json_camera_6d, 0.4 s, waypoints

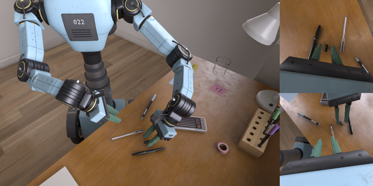R -92 91 682, 58 43 69, 31 66 -68, 30. L 34 189 708, -55 70 45, -30 -67 68, 31. Camera 653, 1 -71 -70
{"right": {"position": [-0.092, 0.091, 0.682], "rotation": [0.752, -0.611, -0.248, 0.315, 0.663, -0.679], "gripper": 0.030}, "left": {"position": [0.034, 0.189, 0.708], "rotation": [-0.776, -0.241, -0.583, -0.299, -0.673, 0.676], "gripper": 0.031}}

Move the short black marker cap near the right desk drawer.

{"right": {"position": [-0.093, 0.091, 0.682], "rotation": [0.752, -0.611, -0.248, 0.315, 0.664, -0.679], "gripper": 0.030}, "left": {"position": [0.034, 0.195, 0.714], "rotation": [-0.776, -0.241, -0.583, -0.300, -0.672, 0.677], "gripper": 0.031}}
